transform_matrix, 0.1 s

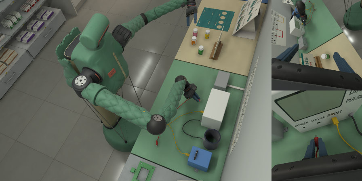R 714 178 60, 67 -2 -75, -2 -100 0, 12. L 454 687 296, 31 -71 -63, -61 36 -71, 110. Base. Camera 967 -737 1649, -38 41 -83, 87 47 -16
right matrix: 0.745 -0.024 0.666 0.714 -0.017 -1.000 -0.017 0.178 0.667 0.001 -0.745 0.060; gripper: 0.012
left matrix: -0.731 -0.607 0.312 0.454 -0.604 0.363 -0.709 0.687 0.317 -0.706 -0.633 0.296; gripper: 0.110
base: 0.000 0.000 0.000

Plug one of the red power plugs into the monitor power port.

right matrix: 0.744 0.054 0.666 0.733 0.037 -0.999 0.040 0.208 0.667 -0.006 -0.745 0.057; gripper: 0.000
left matrix: -0.732 -0.607 0.311 0.455 -0.604 0.365 -0.709 0.688 0.316 -0.707 -0.633 0.296
